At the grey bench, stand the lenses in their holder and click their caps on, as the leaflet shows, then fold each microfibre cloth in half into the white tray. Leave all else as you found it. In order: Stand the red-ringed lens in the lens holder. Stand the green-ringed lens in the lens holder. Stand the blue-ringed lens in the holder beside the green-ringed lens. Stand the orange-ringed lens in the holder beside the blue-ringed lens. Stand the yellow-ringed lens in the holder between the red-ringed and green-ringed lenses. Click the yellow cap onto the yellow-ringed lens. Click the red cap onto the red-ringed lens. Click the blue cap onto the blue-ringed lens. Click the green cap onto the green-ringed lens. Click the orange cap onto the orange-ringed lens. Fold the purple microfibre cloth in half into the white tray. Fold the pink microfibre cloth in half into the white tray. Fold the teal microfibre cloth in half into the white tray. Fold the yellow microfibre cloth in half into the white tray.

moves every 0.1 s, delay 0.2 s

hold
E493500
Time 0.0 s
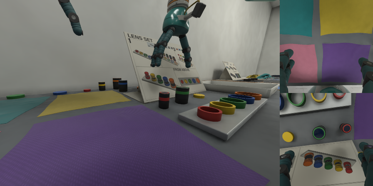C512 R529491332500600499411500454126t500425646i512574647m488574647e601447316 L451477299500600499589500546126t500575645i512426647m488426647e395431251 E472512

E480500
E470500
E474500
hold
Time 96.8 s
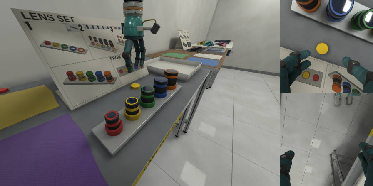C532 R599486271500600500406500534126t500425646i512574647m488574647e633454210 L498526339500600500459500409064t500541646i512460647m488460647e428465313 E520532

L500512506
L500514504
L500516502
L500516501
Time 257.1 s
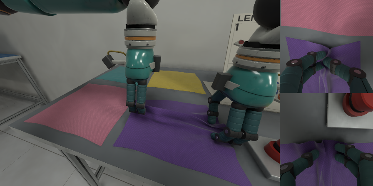C532 R549550291500600498479498402031t500476644i512525646m488525646e611490250 L502546302499600497524503597000t500502641i512492646m488491645e429482318 E520532

Rt500490502i500503501
Rt500490502m500504501
Ri500504501
Rt500497502i500500501m500500501
Rt500505499i500496499m500496499
Rt500513496i500490497m500490497
Rt500519494i500485496m500485496
Rt500515495i500489497m500489497
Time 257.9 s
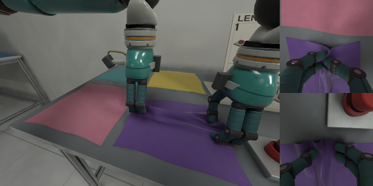C532 R549550291500600498479498402033t500475645i512524646m488525646e611490250 L502546302499600497524503597000t500502641i512491646m488491645e429482318 E520532

Rt500507498i500493499m500494499
Rt500499502i500498501m500499501
Rt500496503i500501502m500501502
Rt500495503i500502502m500502502
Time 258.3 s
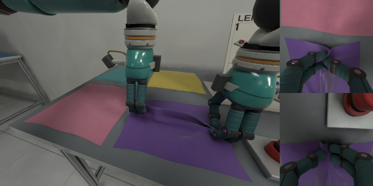C532 R549551290500600498479498402007t500489640i512513643m488513643e611490250 L502546302499600497524503597000t500502641i512492646m488491645e429482318 E520532

hold
Rt500497502
hold
Rt500501501i500499501m500499501
R500503500t500502500i500498500m500498500
Ri500497500
R500504500t500503500i500497500m500497500
hold
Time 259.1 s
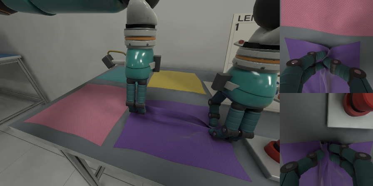C532 R549551291500600498479498402009t500488644i512513645m488513645e611490250 L502546302499600497524503597000t500502641i512492646m488491645e429482318 E520532

hold
Rt500503499i500496499m500496499
hold
Rt500503499
Rt500503499
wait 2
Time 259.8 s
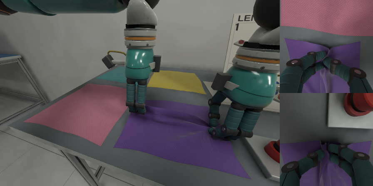C532 R549551291500600498479498402005t500489643i512511645m488511645e611490250 L502546302499600497524503597000t500502641i512492646m488491645e429482318 E520532

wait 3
Rt500504499i500496500m500497500
Rt500509496i500493498m500494498
Rt500510496i500492498m500493498
R500503500t500509496i500492497
Rm500495498
R501502501t500507497i500492498
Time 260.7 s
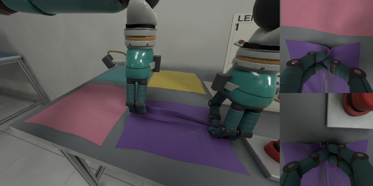C532 R549551290500600498479498402000t500492642i512509644m488507644e611490250 L502546302499600497524503597000t500502641i512492646m488491645e429482318 E520532

hold
R500501501m500495498
hold
Rt500508497
Rm500495498
hold
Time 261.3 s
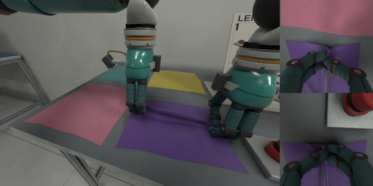C532 R549551291500600498479498402000t500493643i512509645m488507644e611490250 L502546302499600497524503597000t500502641i512492646m488491645e429482318 E520532

Ri500491497m500494498
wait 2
R501499500t500508496
R501496500
R500494501i500491497
R500493500t500509496
R500494500
R500494500m500493497
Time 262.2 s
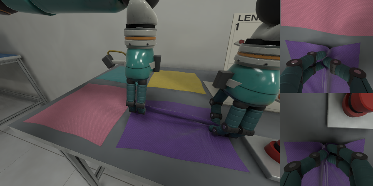C532 R549549291500600498479498402000t500493643i512509645m488507644e611489250 L502546302499600497524503597000t500502641i512492646m488491645e429482318 E520532

R500494500i500490496
R500495500
R500497500
hold
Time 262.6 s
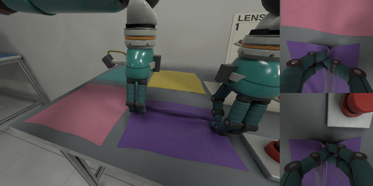C532 R549546291500600498479498402000t500493643i512509646m488507644e612488251 L502546302499600497524503597000t500502641i512492646m488491645e429482318 E520532

hold
hold
L501503502
L501505504
L502506505500501500500
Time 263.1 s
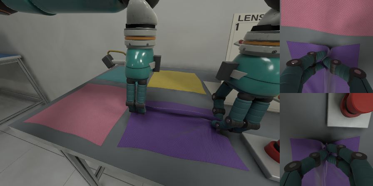C532 R549545291500600498479498402000t500493643i512509646m488507644e612488251 L502546302499600497524503597000t500502641i512492646m488491645e429483318 E520532

L502505505
L502505504500501500500
L502506504
L502506505
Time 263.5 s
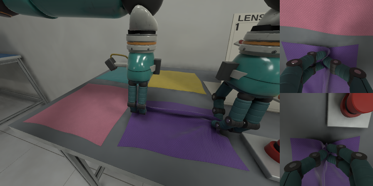C532 R549545291500600498479498402000t500493643i512509646m488507644e612488251 L503548304499600497525503597000t500502641i512492646m488491645e429483318 E520532

L501505505500501500500
L501504503
L500504502
L500503501
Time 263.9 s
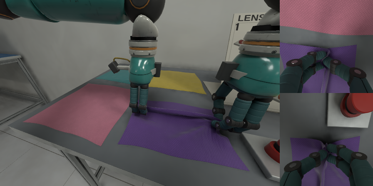C532 R549545291500600498479498402000t500493643i512509646m488507644e612488251 L503551307499600497527503596000t500502641i512491646m488491645e430485318 E520532

L500503501
L500503501
hold
hold
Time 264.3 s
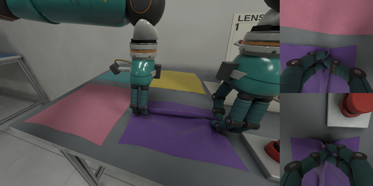C532 R549545291500600498479498402000t500493643i512509646m488507644e612488251 L504552307499600497527503596000t500502641i512491646m488491645e430485318 E520532

L500502502t500487492i500515492m500514493
L500502503t500504499i500501497m500500498
L500502504t500523504i500484501m500484501
L500502504t500528504i500478501m500479501
L501501504t500527504i500476502m500479502
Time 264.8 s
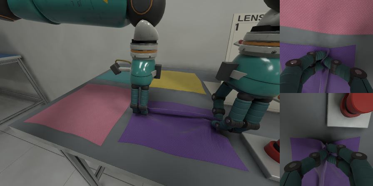C532 R549546291500600498479498402000t500493643i512509646m488507644e612488251 L504552308499600497527503596000t500504641i512491645m488490645e430485318 E520532

L501501504i500479501m500486501
L501501504t500513501i500485500
L501501504t500511501i500490500m500498500
L501502504t500510501i500499500m500501500
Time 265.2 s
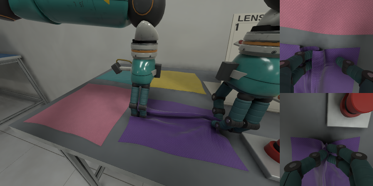C532 R549546291500600498479498402000t500493643i512509646m488507644e612488251 L504552309499600497527503596044t500528644i512467646m488469646e431485318 E520532

L501501504t500499501i500503500m500503500
L501501504t500490499i500510499m500508499
L501502504t500481496i500515498m500513497
L501502504t500481495i500515498m500514497
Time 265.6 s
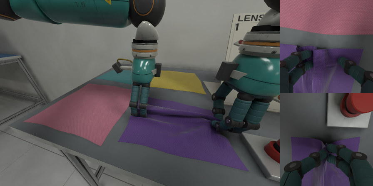C532 R549546291500600498479498402000t500493643i512509646m488507644e612488251 L505552311499600498527502596048t500531645i512463646m488469647e431485318 E520532

L501501503t500489498i500509499m500508499
L501500504t500514504i500498502m500491503
L502500503t500519505i500492503m500487503
L501500502i500491502
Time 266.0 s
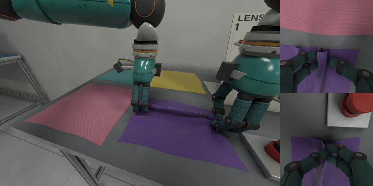C532 R549545291500600498479498402000t500493643i512509646m488507644e612488251 L505552312499600497526503596018t500514641i512477645m488482644e431485318 E520532

Lt500511501i500492501m500492500
Lt500509501i500493501m500496500
Lt500508501m500499500
Lt500507501
